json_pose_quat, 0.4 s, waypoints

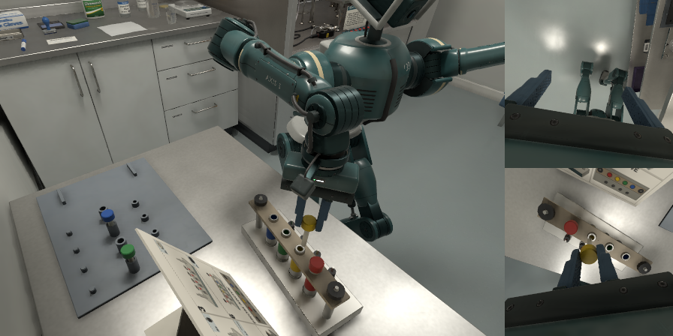R 474 -426 193, 5 -5 -100, -60 -80 1, 24. L 377 177 289, 0 0 -100, 0 -100 0, 110. Base. Camera 775 -654 606, -72 28 -63, 35 94 3
{"right": {"position": [0.474, -0.426, 0.193], "rotation": [0.015, 0.948, -0.315, 0.034], "gripper": 0.024}, "left": {"position": [0.377, 0.177, 0.289], "rotation": [0.000, 1.000, 0.000, 0.001], "gripper": 0.110}, "base": [0.000, 0.000, 0.000]}

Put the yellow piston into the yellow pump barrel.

{"right": {"position": [0.473, -0.430, 0.182], "rotation": [0.017, 0.948, -0.315, 0.033], "gripper": 0.000}}
